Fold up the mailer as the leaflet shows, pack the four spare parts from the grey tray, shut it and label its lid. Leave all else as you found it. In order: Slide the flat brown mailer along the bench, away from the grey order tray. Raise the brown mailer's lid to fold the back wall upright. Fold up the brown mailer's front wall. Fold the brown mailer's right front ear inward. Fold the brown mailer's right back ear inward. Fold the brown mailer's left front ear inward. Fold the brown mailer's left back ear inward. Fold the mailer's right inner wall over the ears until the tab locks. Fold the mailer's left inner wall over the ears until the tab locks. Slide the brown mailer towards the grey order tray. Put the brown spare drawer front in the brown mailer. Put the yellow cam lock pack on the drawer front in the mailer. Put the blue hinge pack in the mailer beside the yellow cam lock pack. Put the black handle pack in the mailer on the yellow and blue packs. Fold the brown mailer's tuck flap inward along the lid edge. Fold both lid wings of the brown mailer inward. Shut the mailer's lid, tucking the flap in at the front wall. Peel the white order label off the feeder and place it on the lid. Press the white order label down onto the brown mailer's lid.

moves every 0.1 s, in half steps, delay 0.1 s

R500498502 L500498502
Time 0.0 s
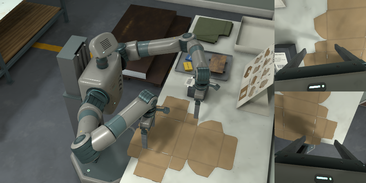C545 R498826495500600500471500404128e433773443 L570850560500600500472500404128e561794643

R498496502 L498496502
R497488503e504492501 L498488502e500494498
R497478503e504480501 L498478502e500482498
R499466504e504466501 L497466503e500470498
R499456504e504456501 L497456503e500460498
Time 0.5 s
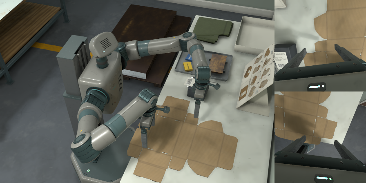C545 R498823495500600500471500404128e433771443 L570847560500600500472500404128e561791643

R500446502e504450501 L499446504e500452498
R498436502e504446501 L500436502e499444496
R498432502e504444501 L500432502e499442496
R498436502e504444501 L498438502e499444496
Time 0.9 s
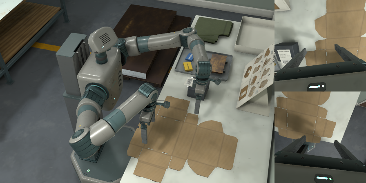C545 R498814495500600500471500404128e433762443 L570837560500600500472500404128e561782643

R500442502e504444501 L498442502e501448496
R499444504e504444501 L500446502e500448498
R499444504e504446501 L500444502e500448498
R499446504e504448501 L499446504e500450498
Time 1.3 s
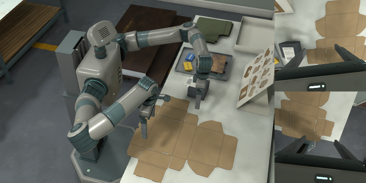C545 R498804495500600500471500404128e433752443 L570828560500600500472500404128e561773643

R498448502e504450501 L497448503e500452498
R498446502e504450501 L497446503e500452498
R498446502e504450501 L498446502e501452496
R499446504e504450501 L500446502e501452496
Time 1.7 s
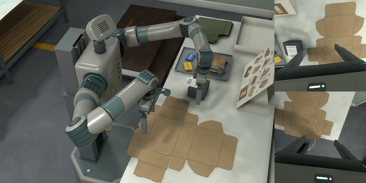C545 R498795495500600500471500404128e433744443 L570819560500600500472500404128e561764643

R499448504e504450501 L500448502e501452496
R499450504e504450499 L499450504e500454498
R497448503e504448499 L497448503e500450498
R498446502e504446499 L497446503e500448498
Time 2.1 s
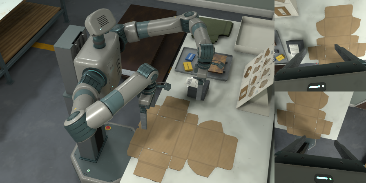C545 R498787495500600500471500404128e433735443 L570811560500600500472500404128e561756643

R498440502e504444501 L498442502e501446496
R500442502e504444501 L498442502e501446496
R499442504e504444501 L500442502e501446496
R499444504e504444501 L499442504e500448498
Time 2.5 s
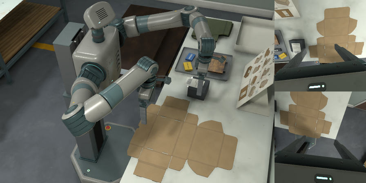C545 R498778495500600500471500404128e433726443 L570801559500600500472500404128e561746643

R497442503e504446501 L499442504e500448498
R497444503e504448501 L497444503e500450498
R497446503e504450501 L498448502e501450496
R497450503e504450499 L498450502e501452496
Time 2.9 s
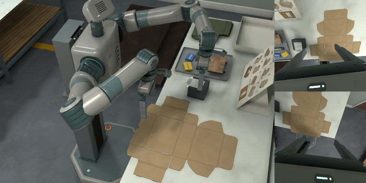C545 R498768495500600500471500404128e433717443 L570792560500600500472500404128e561737643

R500456502e504450499 L498456502e502454498
R500466502e504460499 L497466503e502464498
R499478504e504474499 L499478504
R497488503
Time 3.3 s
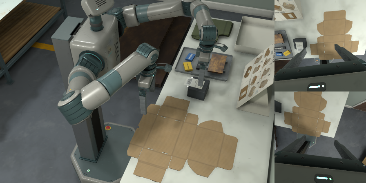C545 R499763495500600500471500404128e433710443 L570786560500600500472500404128e561730643

hold
hold
hold
hold
B496497500
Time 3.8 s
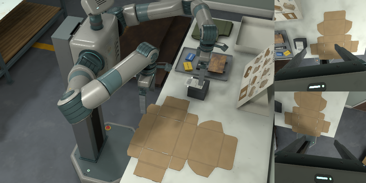C545 R498762495500600500471500404128e433709443 L570786560500600500472500404128e561730643

L497498503 B487492501
B477485502
B467479502
B459473503
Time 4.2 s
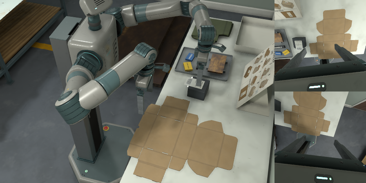C545 R492762493499600500472500404128e423709440 L563786558499600500472500404128e551729641

B453469503
B450467504
B447466504
B446465504
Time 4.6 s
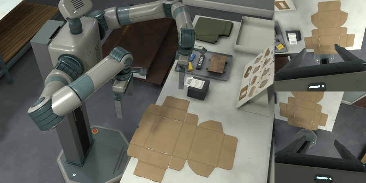C545 R468762486500600500473500404128e400709432 L539786552500600500473500404128e525730635

B447465504
B450467503
B455470503
B461475503
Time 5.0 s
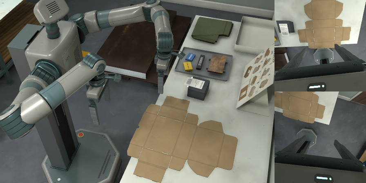C545 R443762479500600500474500404128e377709424 L513786545500600500474500403128e500730628

B469480502
B478486501
B488492501
hold
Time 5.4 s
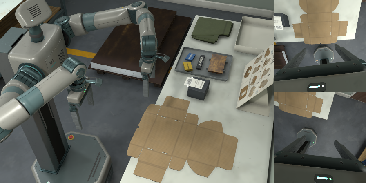C545 R430762475500600500474500403128e367709421 L499786542500600500475500403128e488730626

hold
hold
hold
hold
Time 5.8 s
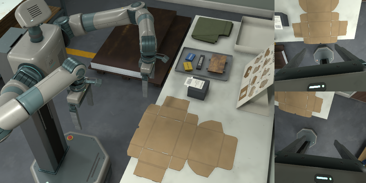C545 R431762475500600500474500403128e367709421 L501786542500600500475500403128e488730626

hold
hold
hold
hold
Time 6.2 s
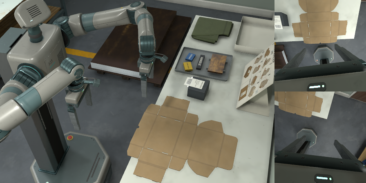C545 R430762475500600500474500403128e366709421 L499786542500600500475500403128e488730625

hold
hold
hold
R507506553525534508460 L517540508491482502460
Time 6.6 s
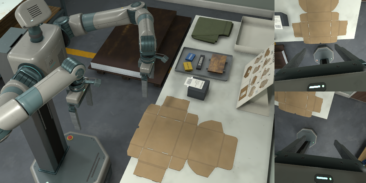C545 R430762475500600500474500403128e366709421 L500786542500600500475500403128e488730626

R518512602548570517460e524506501 L538584513481462504460
R531508638565598529460e531510501 L555620518474448507460
R539496646569608538460e527512500 L561630520472444508460
R543480641569612550460e525514497 L559630519472444506460
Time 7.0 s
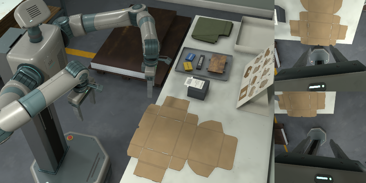C545 R433764490495596527439519423072e370710421 L506800543498600490495490401062e490742635

R547466631569612558460e527514500 L556630516472444506460
R556454617567610568460e529512500 L556628516470442506463
R569446605565606576483e530510503 L558628517470442506500
R580442591563602584500e534512503 L560630517470442506500
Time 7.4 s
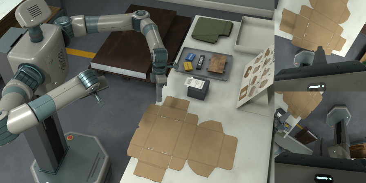C545 R442759511496576565402510482000e374712421 L516822545500597474528475407000e490759646

R591440578564598590500e534510505 L560630517472444506500
R599442561563592596500e536510506 L558630517472444506500
R607444546562588600500e538510506 L554630516472442506500
R614450531563582604500e541512507 L540634513470442506500
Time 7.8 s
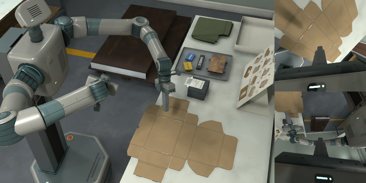C545 R457749523506548588415457530000e380713422 L526844548507591460558464427000e487775654

R620458521565578606500e543514508 L528630510472446504500
R625470507566574609500e549516511 L513594507479462502500
R630482498566570611500 L505548503
R632496486567566613500 L500512500496492499500
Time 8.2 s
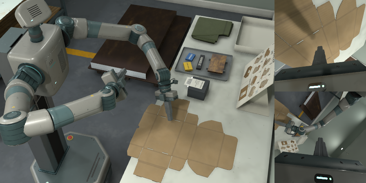C545 R478743526526523594474408530000e387714423 L531864549516585450576457451000e483788658

R631508480569562614500
R631526472573560613500e553534510
R628542469573558613500
R624560466576558611500
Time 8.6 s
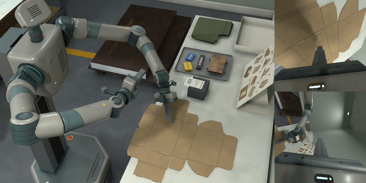C545 R500745523548509587540409487000e395719425 L531865549518585450577457453000e483789658

R618574465576556611500
R611592463578556609500
R598602462577554605500e551590501
R572592473561544583500e540598496
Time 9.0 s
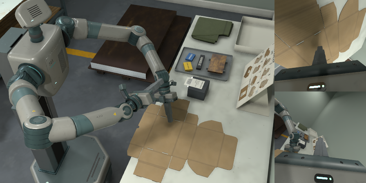C545 R520757516568510572570464439000e403729426 L531865549518585450577456453000e483788658

R545572483544532559500
R527552490530524541500e515630489 L498498502
R518542492526520532500
R517540489522518529500
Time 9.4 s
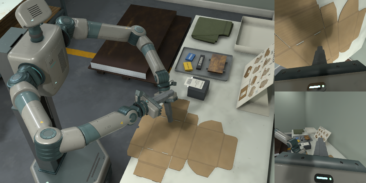C545 R528769513576518562562507422000e406749424 L531865549518585450577456453000e483788658

R517538489523518528500
R518540494523518528500
R522566495534526542500
R526598492548538560500
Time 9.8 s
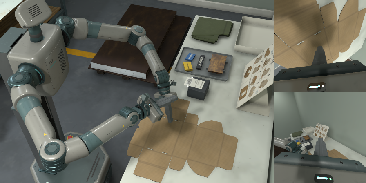C545 R531777511579523557551528419000e408762425 L531865549518585450577457453000e483788658

R527630490561550577500e531602536
R519654490567560586500e533604544
R505670495570568591500e532598548
R487682501569574595500e531604556
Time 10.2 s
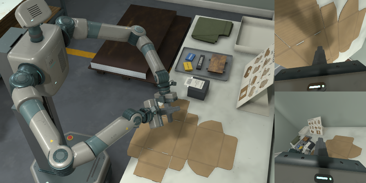C545 R536799509579540545506569428000e413780431 L531865549518585450577457453000e483788658

R470688508567580595500
R449690515563584596500
R431686524555586592500
R413678530550586591500e523574562
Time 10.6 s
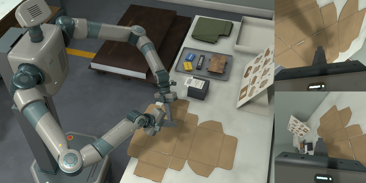C545 R531831511567567532440575471000e417796441 L531865549518585450577457453000e483788658

R413664532538576580500 L498498502
R438644521523552552500
R467616511
R487572503
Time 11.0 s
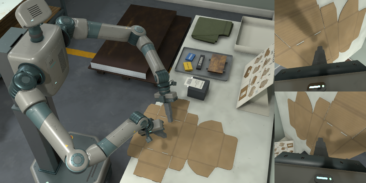C545 R519858515547584526412545514000e417807449 L531865549518585450577456453000e483788658

hold
R498506500500500500500
hold
hold
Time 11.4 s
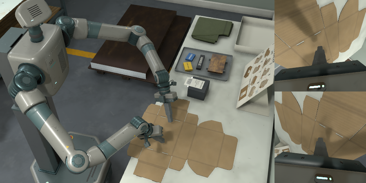C545 R518865515546585526411543516000e417809450 L531865549518585450577456453000e483788658

hold
hold
hold
R498494502 L496496501
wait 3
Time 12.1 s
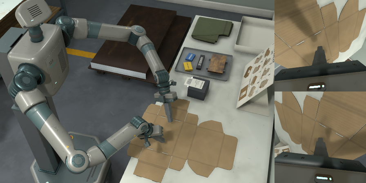C545 R518864516546585526411543516000e417809450 L531864549518585450577456453000e483788658

hold
R500522500 L500522500
R502546502 L502544502
R502558502e500520518 L502558502500498500500
R498552502 L496552501
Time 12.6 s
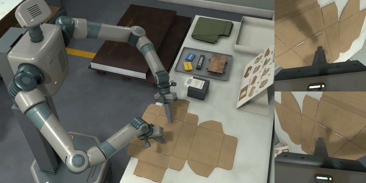C545 R518869516546585526411543516000e416811451 L531869549518585450577457453000e482792657

R467532491 L467532491
R429516478 L428516476
R387516463 L385516462e492524500
R361518453 L359516450e491528496
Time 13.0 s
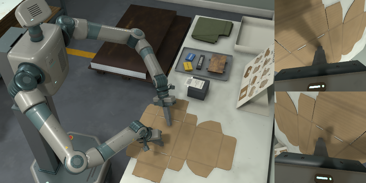C545 R513872514548584526412545516000e409813446 L526872548520584450577455454000e481794658

R359518452 L355516450
R374512458e411488437 L369514455
R412490472 L409496468
R455462480503500507500 L444476477495502511500
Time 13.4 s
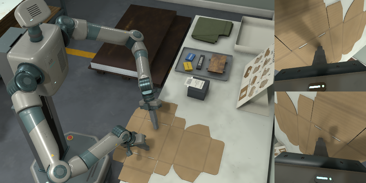C545 R493872507549584525413546517000e393812435 L506872542521584451576454454000e479799657

R504442462521504507500 L455472474477498530500
R541430433542508505500 L452474467458490550500
R562432407558512505500 L441486460444486568500
R572432397565514504500 L439490454437482574500
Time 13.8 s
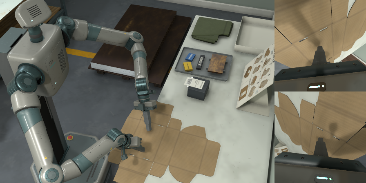C545 R493864499546581536412540525000e389805429 L497869536506580440585464462000e476802660

R577432392567516503500 L441492450434480576500
R580434391567518501500 L445492453437480570500
R579440393569518501500 L462494469454486549500
R576452396567516501500 L479494485474492527500
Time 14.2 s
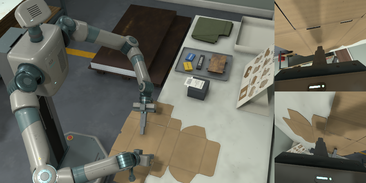C545 R506854481549564559414524545000e389805429 L487868529485552416598494479000e466817663

R568474413557514500500
R558498431547512500500
R549514447539510500500
R540520458533508501500
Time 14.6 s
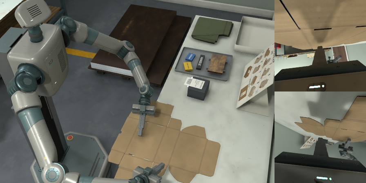C545 R517850465554542573418507557000e400810438 L486868527484544412598500482000e463820663

R526514473520506500500
hold
hold
hold
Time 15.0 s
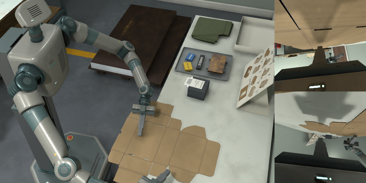C545 R522853460556532576420500559000e407810443 L486868527483544412598500482000e463820663

hold
hold
hold
R497498503
R497498505
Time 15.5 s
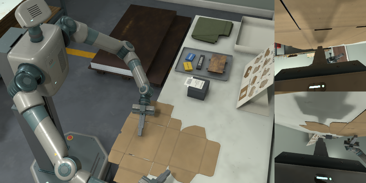C545 R522853460556533576420500560000e407810443 L486868527483544412598500482000e463820663

hold
hold
hold
R500496502 L500504500500500500540
R502496500 L502512498500500500540
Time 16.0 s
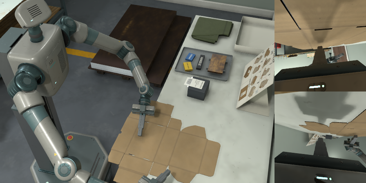C545 R522853461556533576420500560000e407810443 L486868527483544412598500481000e463820663

L500522498500500500540
R500496500 L500526498498500498525
L500522500493500484500
L498512502488500471500e475522509
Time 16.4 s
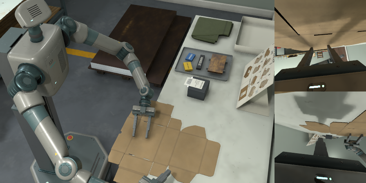C545 R522853461556533576420500560000e408810443 L486871527484544412598499481064e461823662

L493510505485500458500e467528517
L495510505485498449500e459534520
L497510505485498448500e453540516
L497510505486498452500
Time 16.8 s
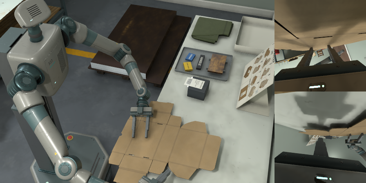C545 R522853460556533576420500560000e408810443 L486871527493537407595475483064e455828665

L501510504491498465500
hold
hold
hold
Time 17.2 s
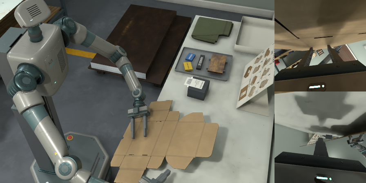C545 R522853460556533576420500560000e408810443 L485871527499531405589458485064e450833666

L503510503
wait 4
R500498500
hold
hold
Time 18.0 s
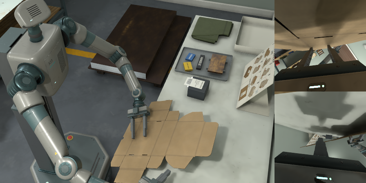C545 R522853460556533576420500560000e409810443 L485871527499531405589457485064e450833666

hold
R518510529
R538522558
R556530582
R562532590
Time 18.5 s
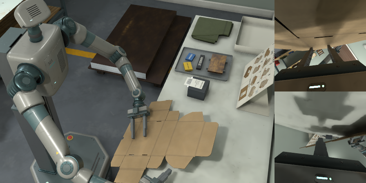C545 R526855465556533576420500560000e414811448 L485871527499531405589457485064e450833666

R562530590500502500500
R555524584498504500500 L505510503
R529486562498502500500 L506514501
R500446539500500500500e472500467 L508516502504498501500
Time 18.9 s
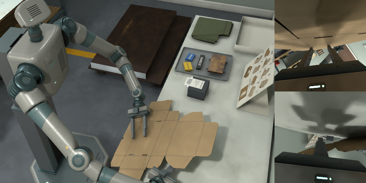C545 R536860480557533575420500560000e421813457 L485871527499531405589457485064e450833666

R486440517e467494456 L508520502510498512500
R487460505502498500500e483492474 L508524500515498526500
R493484503 L510526500520498539500
R495494503500498502500 L509528504523500546500
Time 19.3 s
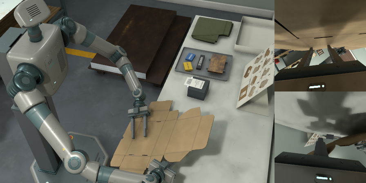C545 R535852483557533576420500560000e416812451 L485871526497533406592465484064e453830665

R484494507495496503500 L507528506524500550500
R471486512493492505500 L501530506525500553500
R444462520490488506500 L499530506522498540500
R419438531490486506500
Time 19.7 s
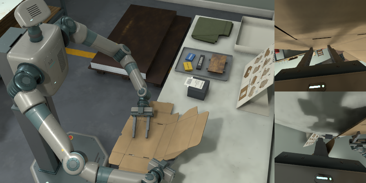C545 R532851484554535577418500558000e412812447 L487871526486540409598491482064e460825662

R393428540488484508500 L499528514
R375436546488482508500 L500528527509500506500
R370458549490486506500 L511528552
R375484548 L522528579
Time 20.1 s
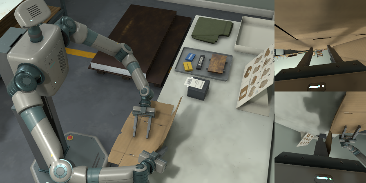C545 R515840490546543578414500551000e397808434 L487871528484541410598498482064e460824663

R386510544e411498458 L531528601
R397526541 L534528614
R413538534 L523528589
R426544529 L511528554
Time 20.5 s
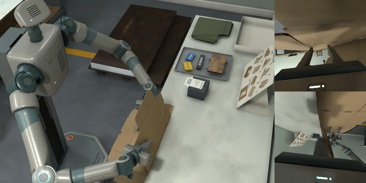C545 R496842497544544578413501549000e382808428 L493871543484540410598499482064e457823673

R439542523
R451538518
R469526512
hold
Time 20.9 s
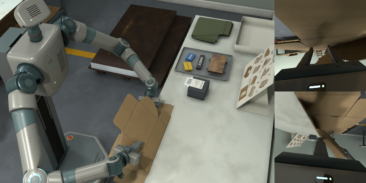C545 R486849501544544578413500549000e375810427 L494871547484540410598499482064e456823674

hold
R500498502
R520480494
R544460485
